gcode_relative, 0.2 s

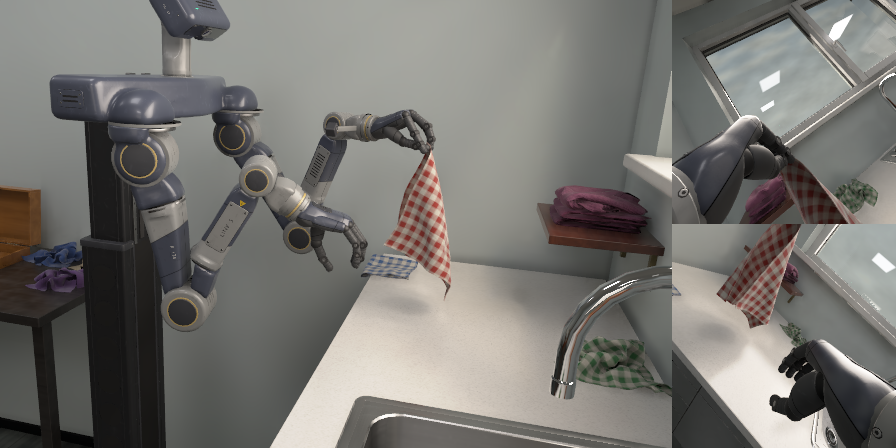R 440 -103 1072, 25 9 -96, 91 32 26, 35, tips 15 22 124, 21 72 125, 4 72 125, -13 72 121, -28 74 109. L 561 106 1281, 76 -31 -57, -53 22 -82, 0, tips 12 -50 122, 21 -45 124, 3 -54 125, -12 -46 119, -28 -49 109. Base. Camera 690 -1188 1442, -23 94 -25, 97 25 5

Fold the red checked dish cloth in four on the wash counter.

T2 G91 G1 X0.6 Y0.6 Z0.4
